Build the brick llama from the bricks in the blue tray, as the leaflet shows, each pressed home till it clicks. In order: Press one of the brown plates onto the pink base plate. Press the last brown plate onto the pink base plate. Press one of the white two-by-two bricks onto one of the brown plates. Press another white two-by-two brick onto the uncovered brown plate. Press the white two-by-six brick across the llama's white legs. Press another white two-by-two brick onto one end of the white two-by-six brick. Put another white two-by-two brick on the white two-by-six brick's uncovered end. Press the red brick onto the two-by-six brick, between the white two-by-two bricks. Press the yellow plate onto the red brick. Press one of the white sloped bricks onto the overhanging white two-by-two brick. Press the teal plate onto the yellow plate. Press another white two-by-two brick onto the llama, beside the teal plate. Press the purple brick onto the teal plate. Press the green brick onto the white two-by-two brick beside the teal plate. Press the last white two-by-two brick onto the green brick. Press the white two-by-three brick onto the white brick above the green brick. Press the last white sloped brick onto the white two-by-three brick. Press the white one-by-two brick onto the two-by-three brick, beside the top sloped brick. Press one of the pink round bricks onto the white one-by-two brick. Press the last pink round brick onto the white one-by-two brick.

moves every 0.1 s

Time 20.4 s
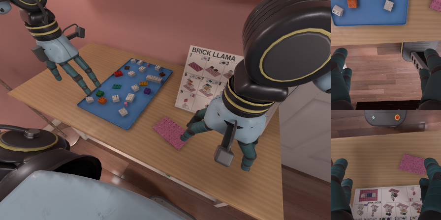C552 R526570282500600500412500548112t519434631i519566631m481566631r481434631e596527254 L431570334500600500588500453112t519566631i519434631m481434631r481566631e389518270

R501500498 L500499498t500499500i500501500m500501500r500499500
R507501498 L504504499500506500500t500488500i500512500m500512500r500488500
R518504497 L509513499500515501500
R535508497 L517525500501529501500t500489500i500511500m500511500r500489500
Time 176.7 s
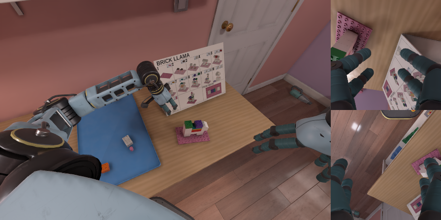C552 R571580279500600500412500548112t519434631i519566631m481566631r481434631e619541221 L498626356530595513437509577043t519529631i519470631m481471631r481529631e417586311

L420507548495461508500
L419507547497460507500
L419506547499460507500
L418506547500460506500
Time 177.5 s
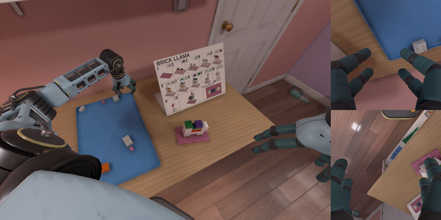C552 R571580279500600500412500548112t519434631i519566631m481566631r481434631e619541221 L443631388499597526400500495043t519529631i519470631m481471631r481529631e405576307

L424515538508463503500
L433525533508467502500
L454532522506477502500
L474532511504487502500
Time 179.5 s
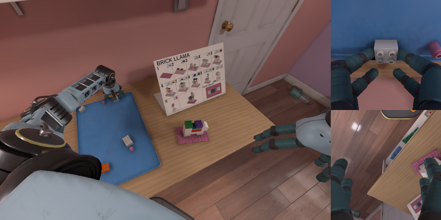C552 R571580279500600500412500548112t519434631i519566631m481566631r481434631e619541221 L420653399485594531409500458030t519523631i519477630m481480630r481520630e412584309

Lt500489497i500519494m500517494r500483494
Lt500479491i500533484m500531484r500468484
L500497499t500475488i500537479m500534480r500466480
L500484499t500474488i500539478m500525485r500476485
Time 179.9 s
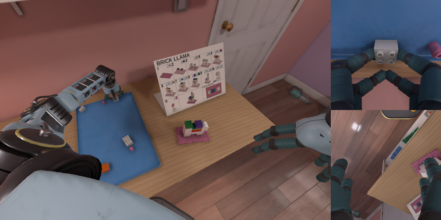C552 R571580279500600500412500548112t519434631i519566631m481566631r481434631e619541221 L421653399485594531409500458025t519520630i519479630m481495625r481505625e412584309

L504470496500502500500t500474488r500478486
L523463486497511500500i500539477
L546463474494523501500
L566469464492532501500
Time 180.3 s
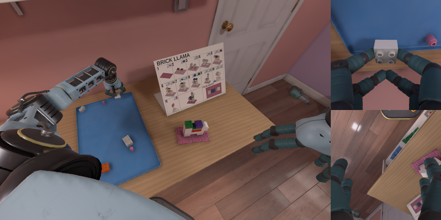C552 R571580279500600500412500548112t519434631i519566631m481566631r481434631e619541221 L427643396488595530405498468025t519520630i519479630m481495626r481505626e407580308

L575475458491537501500
L579480456492539500500
L580481455493540499500
L580481453494540498500
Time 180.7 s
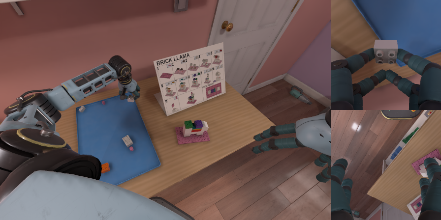C552 R571580279500600500412500548112t519434631i519566631m481566631r481434631e619541221 L456634380500597524402496517024t519520630i519479630m481495626r481505626e407579308

L580481452495540497500
L580481451496541497500
L580480451497541496500
L579479451499541495500
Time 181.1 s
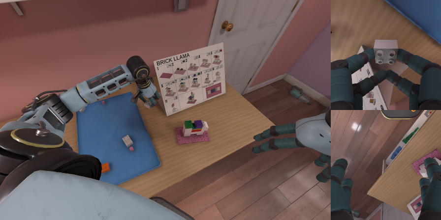C552 R571580279500600500412500548112t519434631i519566631m481566631r481434631e619541221 L484628364513598517420500560024t519520630i519479630m481495626r481505626e413582311

L579479450500540495500
L578479449502540494500
L577479449503540494500
L575481450504539493500
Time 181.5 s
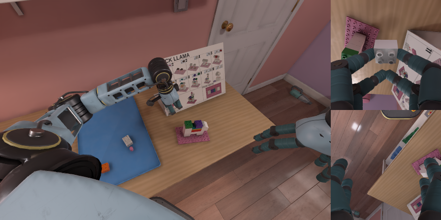C552 R571580279500600500412500548112t519434631i519566631m481566631r481434631e619541221 L510622347525596510455502589024t519520630i519479630m481495626r481505626e425587315

L569484453505537493500
L552496464504528494500
L532506476503518495500
L515509488501509497500
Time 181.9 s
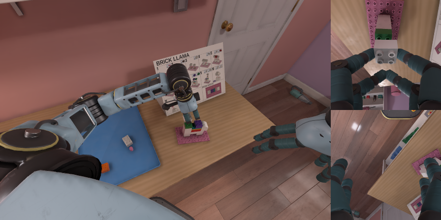C552 R571580279500600500412500548112t519434631i519566631m481566631r481434631e619541221 L527621336533594505485500599024t519520630i519479630m481495626r481505626e437590317

hold
L501502498
hold
hold
hold
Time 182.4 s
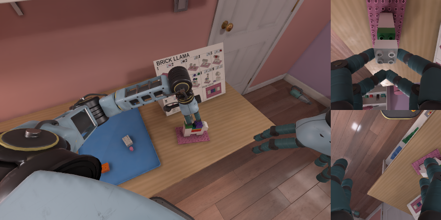C552 R571580279500600500412500548112t519434631i519566631m481566631r481434631e619541221 L528622335534594504486500599024t519520630i519479630m481495626r481505626e437591317

L500505499499501499500
L500511499
L500513499
L500510500499500500500
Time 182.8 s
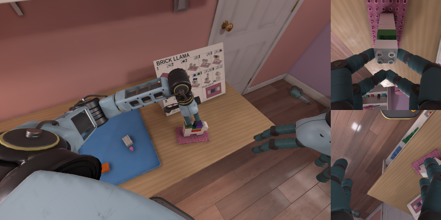C552 R571580279500600500412500548112t519434631i519566631m481566631r481434631e619541221 L528625335534594503487501599024t519520630i519479630m481495626r481505626e437591316

L500506500
L501504500
L501502499
L501501498
